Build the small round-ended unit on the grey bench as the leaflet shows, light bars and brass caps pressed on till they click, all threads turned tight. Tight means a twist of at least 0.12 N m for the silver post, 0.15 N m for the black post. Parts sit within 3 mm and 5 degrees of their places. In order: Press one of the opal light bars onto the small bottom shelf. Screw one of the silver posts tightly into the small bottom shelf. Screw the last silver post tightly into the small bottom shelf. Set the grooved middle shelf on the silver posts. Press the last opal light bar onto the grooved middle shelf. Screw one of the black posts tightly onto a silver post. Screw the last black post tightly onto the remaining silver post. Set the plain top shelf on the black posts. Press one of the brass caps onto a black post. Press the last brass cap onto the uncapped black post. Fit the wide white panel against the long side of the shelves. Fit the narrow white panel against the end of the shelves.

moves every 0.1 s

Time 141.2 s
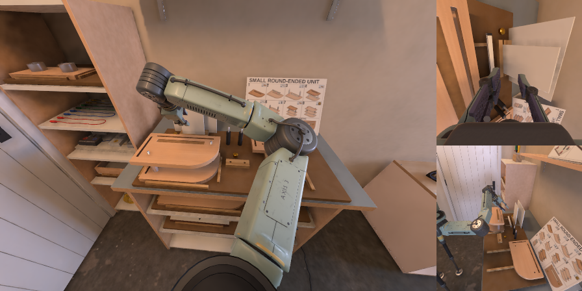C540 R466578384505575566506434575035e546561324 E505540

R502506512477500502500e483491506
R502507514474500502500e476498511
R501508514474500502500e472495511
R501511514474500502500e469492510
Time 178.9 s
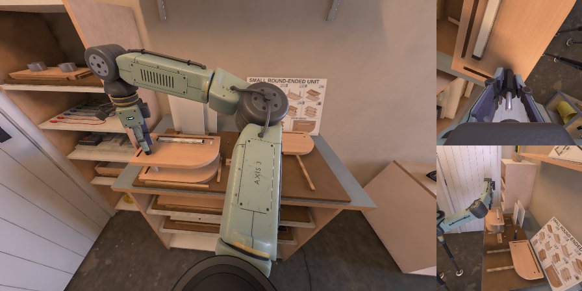C540 R439583347500600500527500404020e524542324 E505540

R500500500500513500500
hold
hold
R500500500500475500511
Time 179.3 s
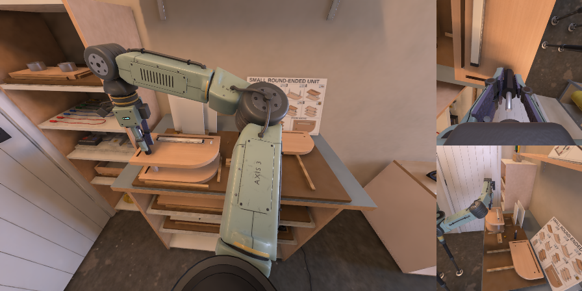C540 R439582347500600500516500401020e524541324 E505540

R500500500500450500500
R500500500500440500500
R500500500500441500500e496519510
R499500500500440500500
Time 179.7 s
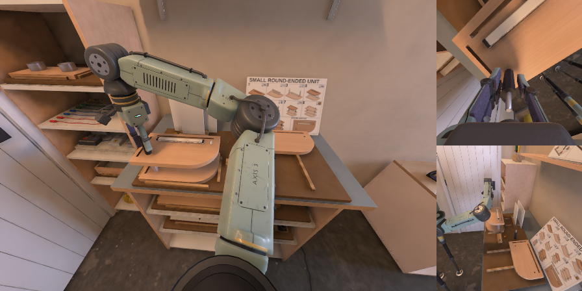C540 R439582347500600500582500442031e523550329 E505540

R499500500500440500500e498505503
R500500500500439500500e499502501
R501499500500439500500e501496498
R500500500500439500500e500501500
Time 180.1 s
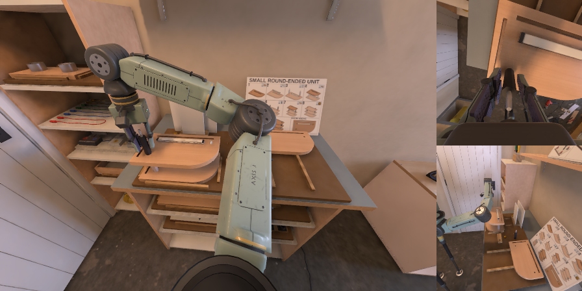C540 R439583347500600500596501528031e522552330 E505540

R500500500500441500500e500497499
R500501500500439500500e499501501
R500500500501439500500e501498499
R500500500500441500500e500501500
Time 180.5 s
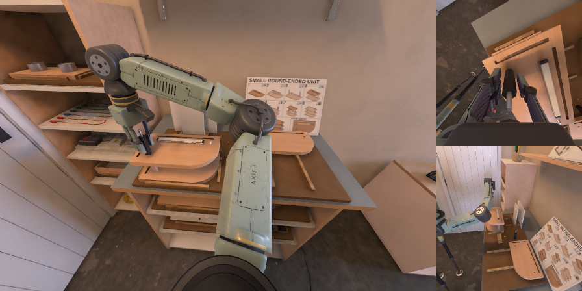C540 R439583347500600500538500593031e522552330 E505540

R500500500500441500500e500500500
R500500500500440500500e500502501
R500500500500440500500e500500500
R500500500500440500500e500500500
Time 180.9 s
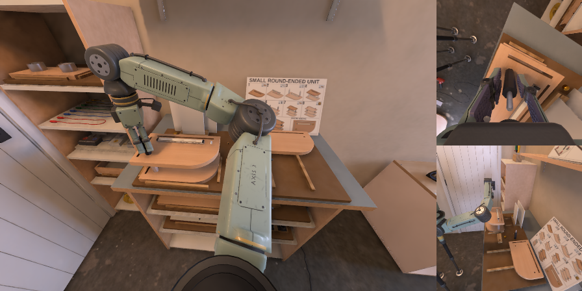C540 R439583347500600500453500588031e522552330 E505540

R500500500500439500500e501498499
R500500500500440500500e500500500
R500500500500439500500e501499499
R500500500500441501500e500500500
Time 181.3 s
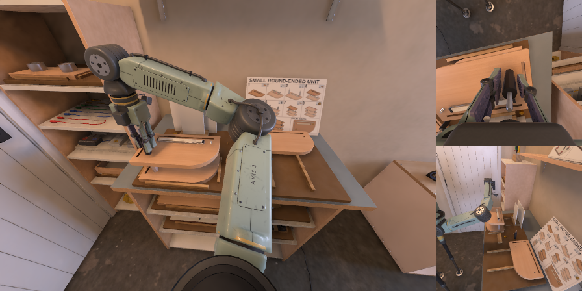C540 R439583347500600500404500529031e522552330 E505540

R500500500500440501500e501499499
R500500500500439500500e500500500
R500500500501447500469
R500500500500488500500e500500500
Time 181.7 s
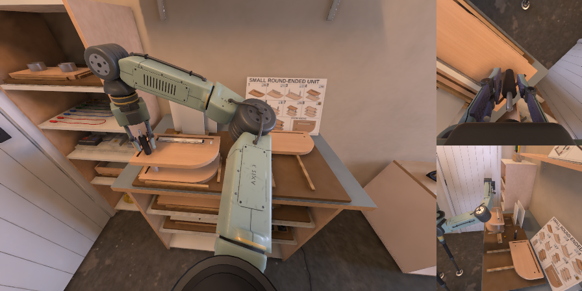C540 R439583347500600500417500445031e522553330 E505540

R500500500500534500500
R500499500500556500500e503482492
R500499500500561500500e505479490
R500499500500560500500
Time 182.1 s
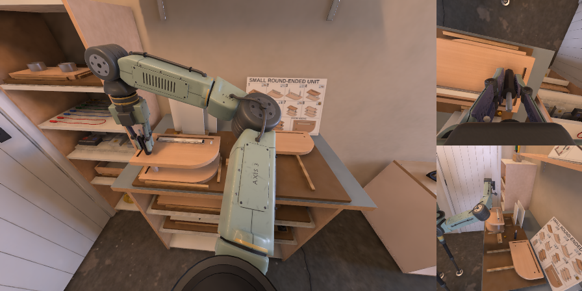C540 R439583347500600500401500488021e524547327 E505540

R500499500500560500500
R500499500500560500500e501492495
R501499500500561500500e500501500
R501499500500560500500
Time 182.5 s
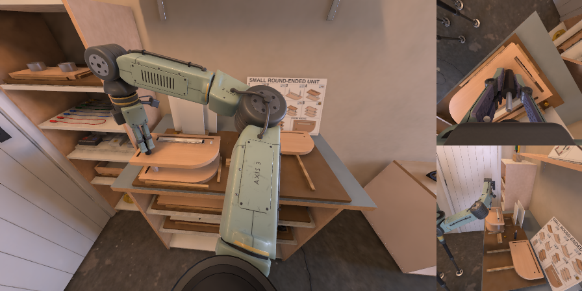C540 R439583347500600500437500578020e524544325 E505540

R500499500500560500500e499500501
R500499500500560500500e499503502
R500499500499561500500e498501501
R501499500500561500500e501501500
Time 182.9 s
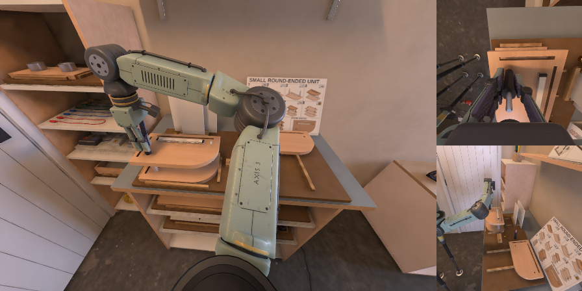C540 R439583347500600500521500598020e524544325 E505540

R501499499500560500500
R500499499499560500500e499502501
R500499499499559500500
R500499500499561500500e499501501
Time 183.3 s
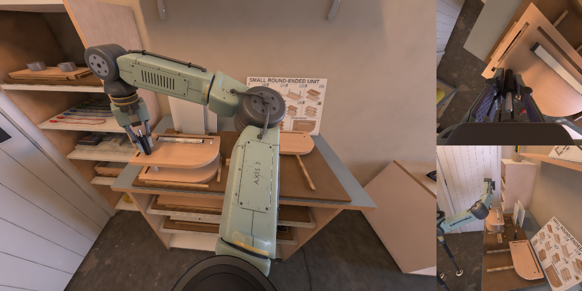C540 R439583347500600500589500545020e524543325 E505540

R500499500500561500500e500500500
R500499500500560500500e500500500
R500499500500560500500e500501501
R500499500500561500500e500499500
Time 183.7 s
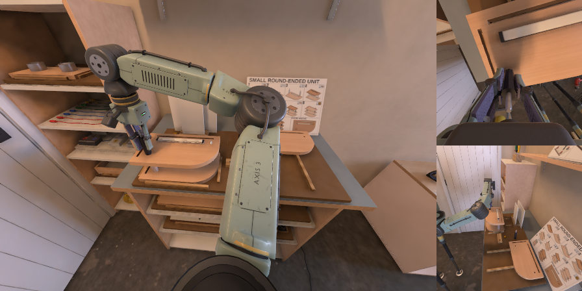C540 R439583347500600500591500459020e524544325 E505540

R500499500500561500500e499502501
R500499500500560500500
R500500500500557500500
R500500500500478500500e500503502
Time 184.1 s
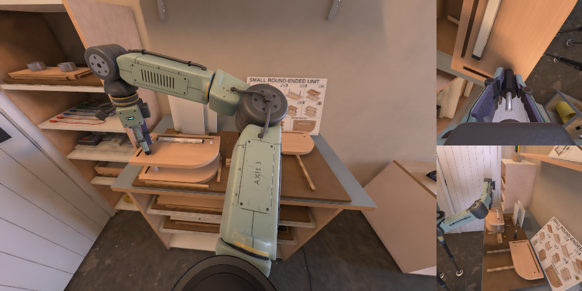C540 R439583347500600500537500407021e524542324 E505540

hold
hold
hold
hold
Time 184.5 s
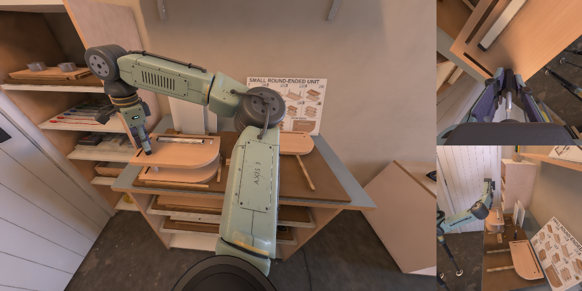C540 R439583347500600500563500423020e524544326 E505540

R500500500500508500500
R500500500500516500500
R500500500500518500500
R500500501500517500500
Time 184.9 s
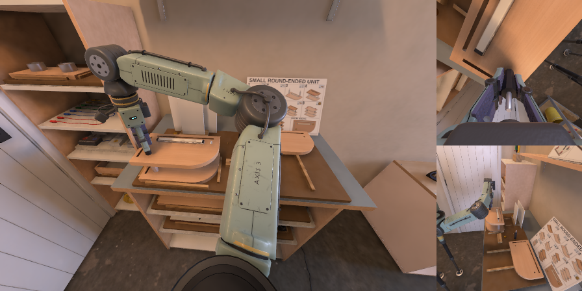C540 R439583347500600500551500414020e524543325 E505540

R500500501500513500500
R500500500500509500500
hold
hold
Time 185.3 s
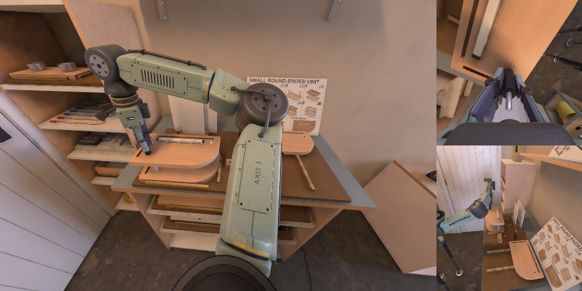C540 R439583347500600500537500407020e525542324 E505540

R501500501500506500500e500495497
R501500501500510500500
R500500500500511500500
R500500500500511500500e499502501
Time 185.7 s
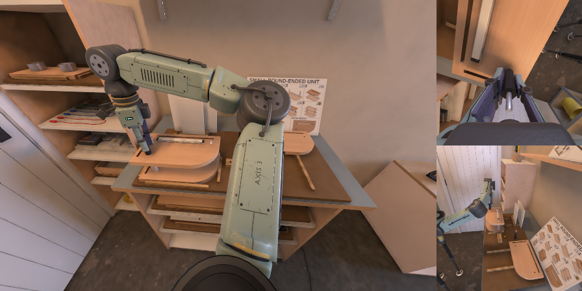C540 R439583347499600500529500404020e525540323 E505540

R500500500500509500500e499507504
R500500500500506500500e499508505
hold
hold
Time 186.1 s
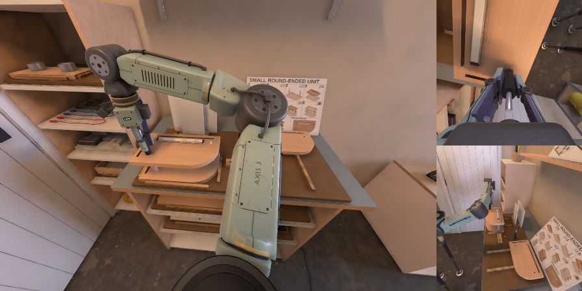C540 R439583347499600500519500402020e525543325 E505540

hold
R500500500500501500520
hold
hold
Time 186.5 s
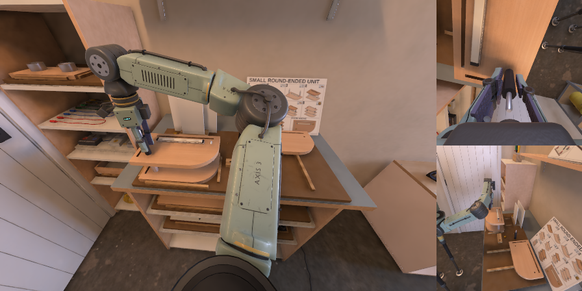C540 R439583347499600500518500402030e525543325 E505540

hold
hold
hold
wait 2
R500487500501492501500
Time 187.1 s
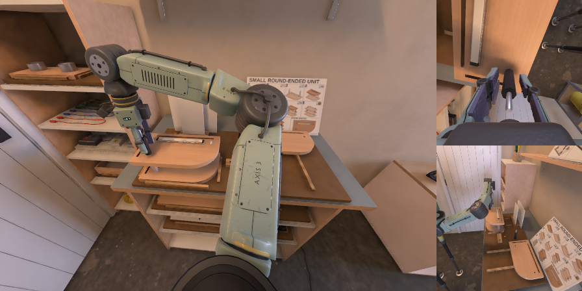C540 R439583347499600500518500402040e525543325 E505540

R500473501502483502500
R500461500502475503500
R500457500502472503500
R500463500502476503500
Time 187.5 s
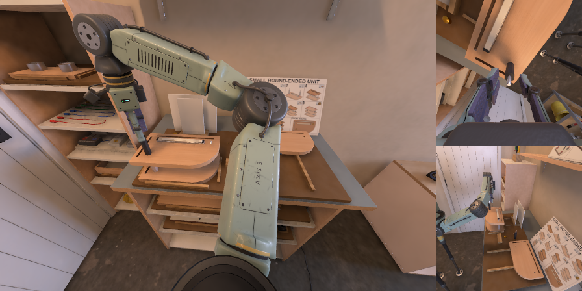C540 R439568347495600502549504413040e523541324 E505540

R501473501502480502500
R507483504502482501500e502499499
R515493509501482500500e509503499
R527501515500477500500
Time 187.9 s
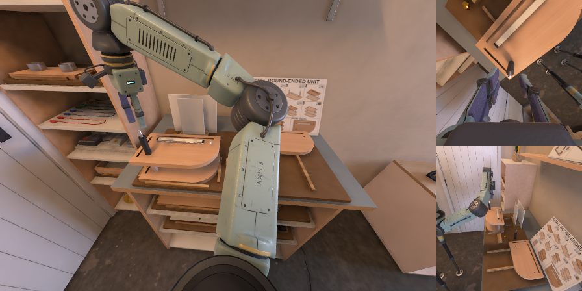C540 R442560349492600502571507430040e524541324 E505540

R537506520500472499500
R546509524501467498500e529512497
R551510526502463498500e532506491
R553511527502461498500e531503489
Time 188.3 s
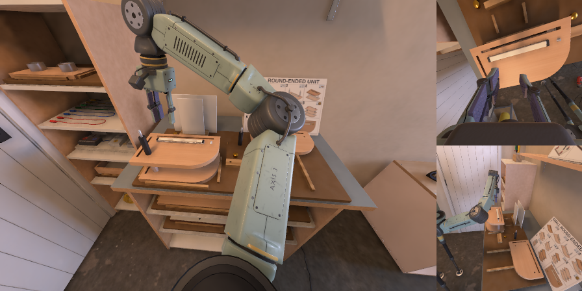C540 R461563359493600500596507471040e535546323 E505540

R553511528501461498500e527501488
R552510528501461497500e523502489
R552510528502461497500e519508493
R552511528502461498500e517508494
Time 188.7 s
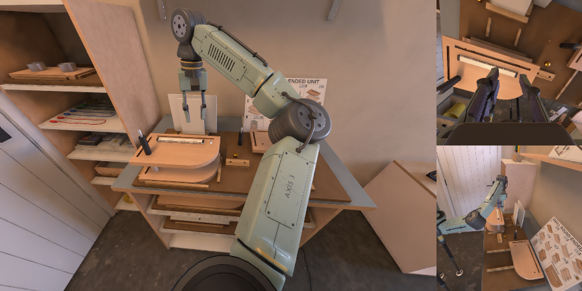C540 R484567371496600499596504529040e546548319 E505540

R552511527501461498500e516506493
R552512527501460498500e514502492
R552515527502459498500e513500492
R547519525502462498500e512506494
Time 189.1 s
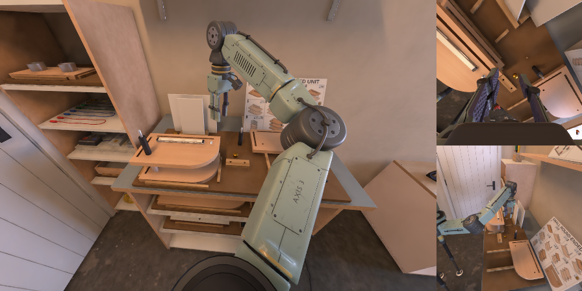C540 R506573383499600499564502577040e552550316 E505540

R543523522502464499500e512507495
R540528520501465499500e512508495
R536529517501467499500e511511497
R528524513501473500500e509513499
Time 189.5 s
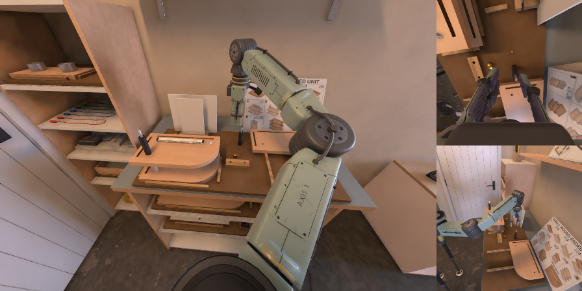C540 R524584392500600500518500598040e557554314 E505540

R519517509500482500500e505510500
R509509505500491499500
hold
hold
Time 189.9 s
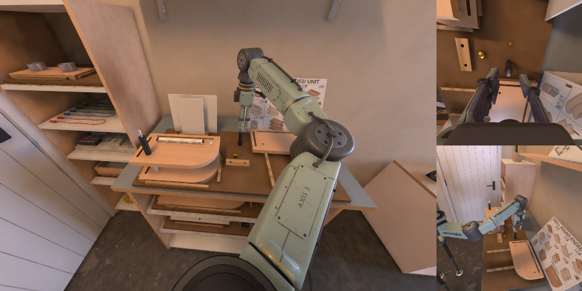C540 R529589394500600500501500600040e558557314 E505540

R500499500
R500501500
R500507500
R500515500
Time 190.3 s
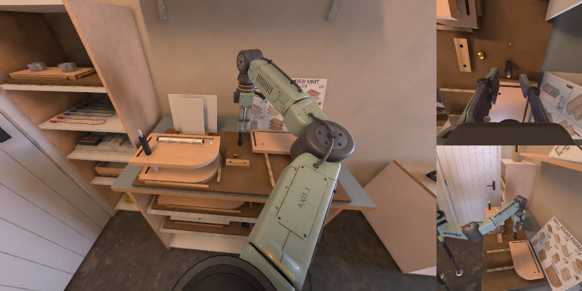C540 R529591394501600500501500600040e559558314 E505540

R500523499
R500527499
R500528499501500501500e509512497
R500527500
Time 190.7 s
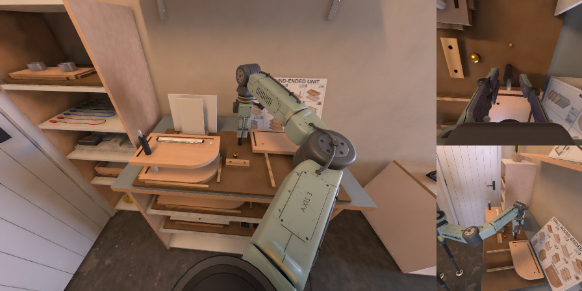C540 R529602394500600501501499600040e562563313 E505540

R500525500
R500521500
R500514500
R500506500
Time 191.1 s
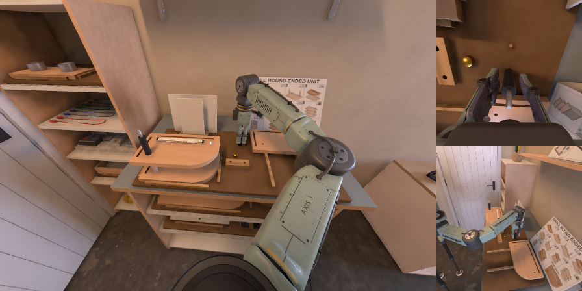C540 R529610394500600501501499600040e564568313 E505540

hold
hold
R500500500500500500460
hold
hold
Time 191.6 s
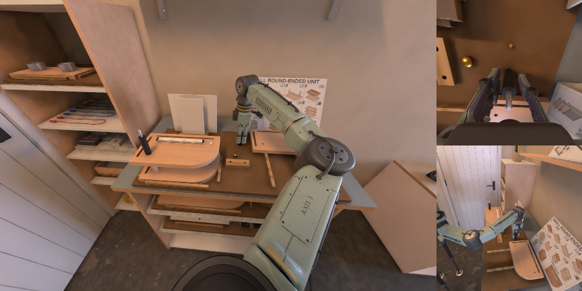C540 R529610394500600501501499600032e564568313 E505540

hold
hold
hold
hold
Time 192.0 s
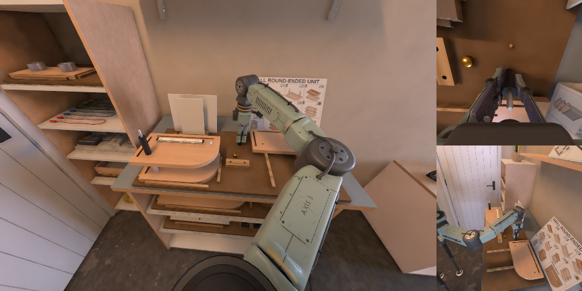C540 R529610394500600501501499600020e564568313 E505540

hold
hold
hold
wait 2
R500490500
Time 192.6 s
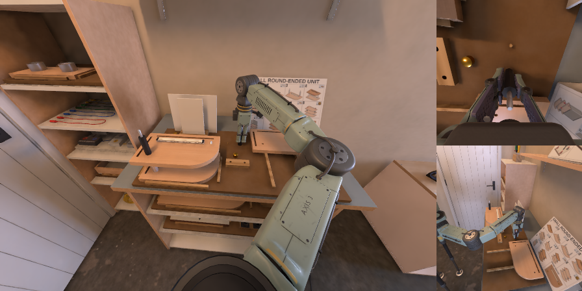C540 R529610394500600501501499600020e564568313 E505540

R500479500499499500500
R499468499499496500500
R497461498500490500500e491479502
R494454494500475499500e490475500
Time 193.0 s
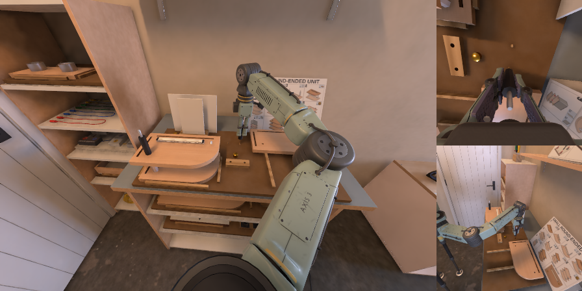C540 R528598393500600500494500600020e562563313 E505540

R490450491500460499500e489475500
R487451488500452500500e489478500
R484457485499451500500e490474496
R478472479499451500500e496479493
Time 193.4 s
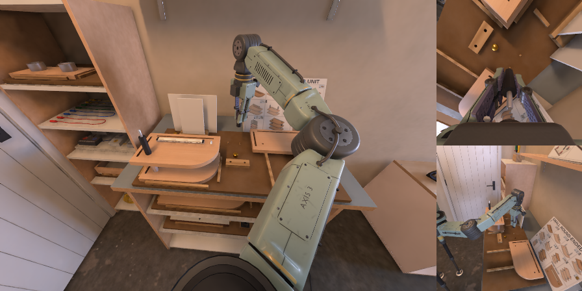C540 R523578388500600500435500576020e557552313 E505540

R470483472500449500500e503491493
R466495468500451500500e507500494
R463499465499450501500e506495492
R461502464499450501500e504497495
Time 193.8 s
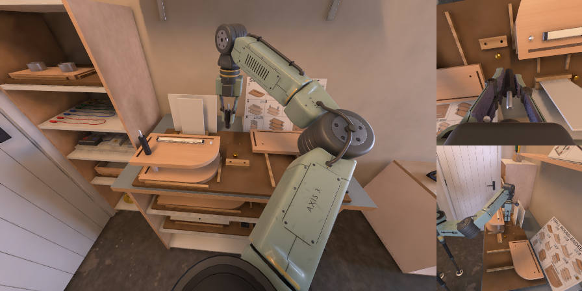C540 R509574375501600501401501512020e559549309 E505540

R463503466499453500500e502505501
R472507474499463500500e500510505
R481509482499473501500e501511505
R488508488499482501500e501509504
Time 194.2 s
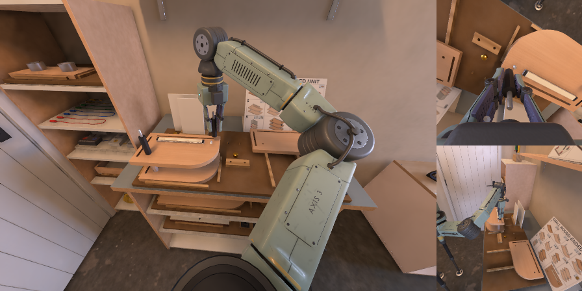C540 R497576363501600500410501457020e560551310 E505540

R492506492499488500500
R496504497500494500500
hold
R500500500
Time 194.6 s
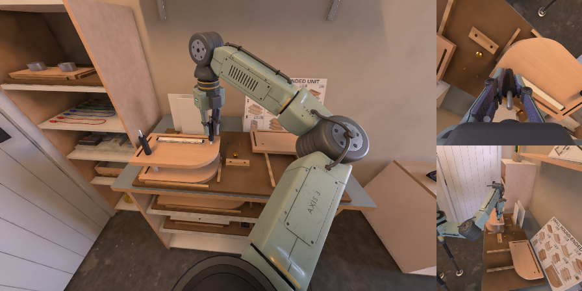C540 R495578361500600500416500446020e560553311 E505540

hold
R500500500500499500500
R500501500499495500500
R499502500499491500500
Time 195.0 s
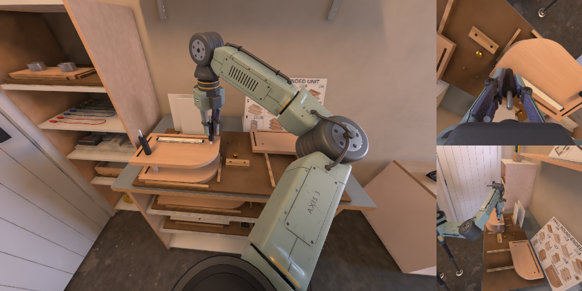C540 R495578361500600500416500445020e560554311 E505540

R499503501500490500500e501500499
R500504500500492500500e502496496
R500504500500495501500e503495495
R500504500e502495496
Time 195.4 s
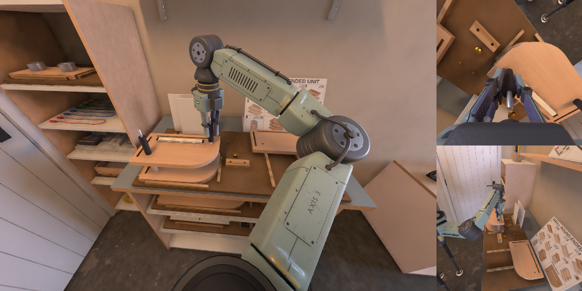C540 R495579362500600499424500435020e560553310 E505540

R500504500500500500500e502496496
R500504500
R500503500
R500502500
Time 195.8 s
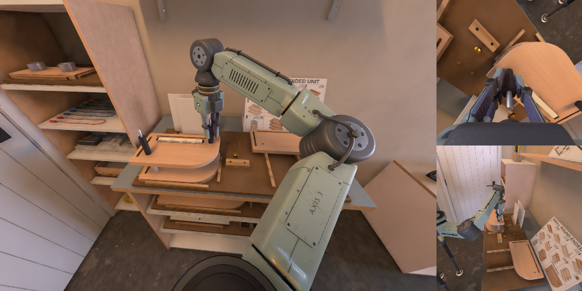C540 R495581362500600499424499435020e561552310 E505540

R500500500
hold
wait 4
R499500500500524500500
R499501500500549500500e500484491
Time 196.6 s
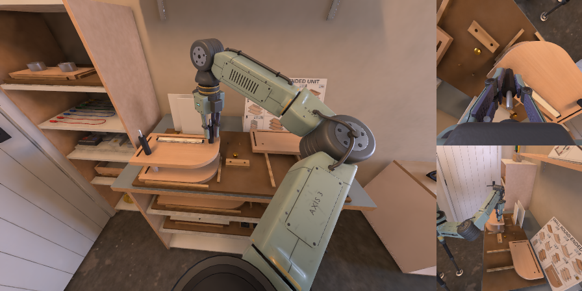C540 R495581362500600499422499437020e561551309 E505540

R500501500500560500500e499477487
R500501500500560499500
R500501500500560499500e498488494
R500501500500560500500
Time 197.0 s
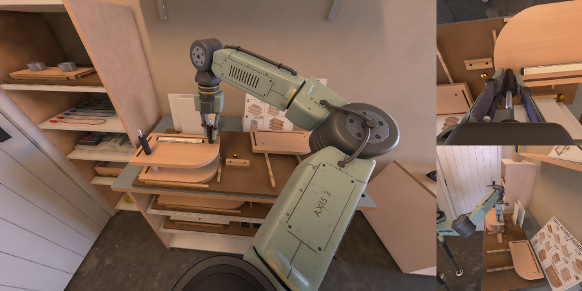C540 R495581362500600500404500529020e561544305 E505540

R500501500499561500500e500499499
R500501499499560500500e499500501
R499501499499560500500e500501501
R500501499499559500500e500501501
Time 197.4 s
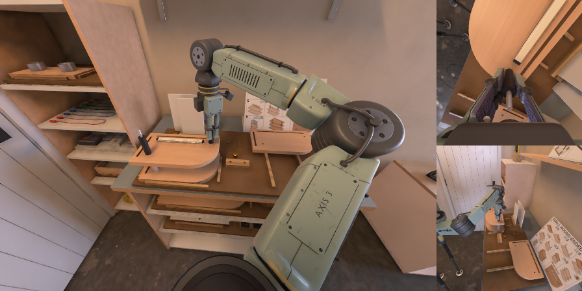C540 R495581362500600500463500593020e561543304 E505540

R500501499499559500500e499501501
R499501499499561500500e500503502
R499501499499559500500e500503502
R499501499499560500500e500500501
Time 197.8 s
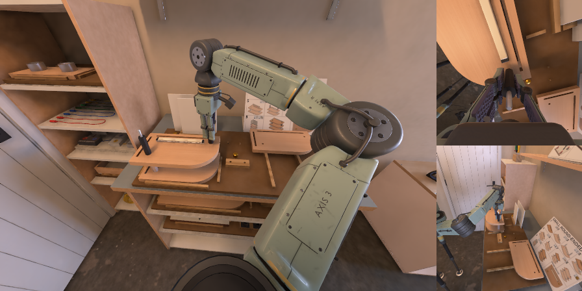C540 R495581362500600500538500592020e561543304 E505540

R499501499499559500500e500502501
R499501499499561500500
R499501499499560501500e500501501
R499501499500560501500e501502501
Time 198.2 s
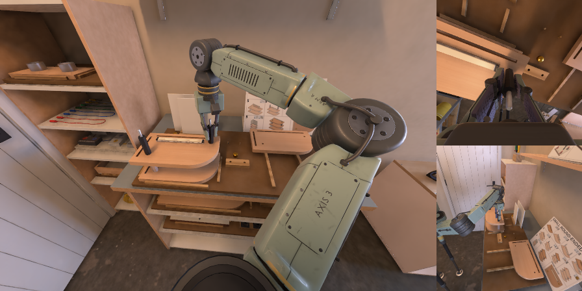C540 R495581362500600500596500529020e560542304 E505540

R499501500499559501500e500502501
R499501500500559501500e500502501
R499501500500559500500e501502501
R499501500500561500500e501503502
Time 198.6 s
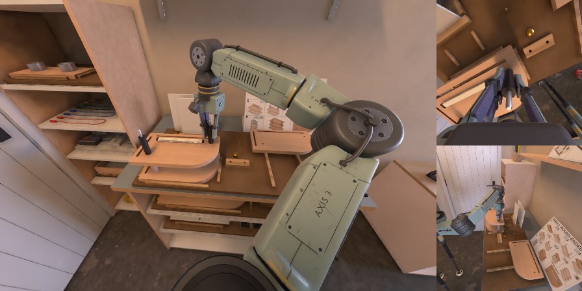C540 R495581362500600500577500436020e560543304 E505540

R499501500500560500500e501502501
R499501500500560500500e500500500
R499501500500560500500
R499501500500556500500
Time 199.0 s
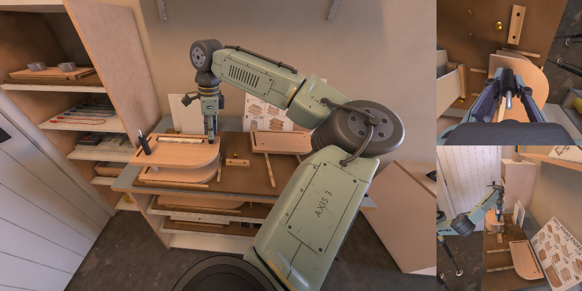C540 R495581362500600500498500400020e560542304 E505540

R499501500500534500500
R499501500500513500500
hold
hold
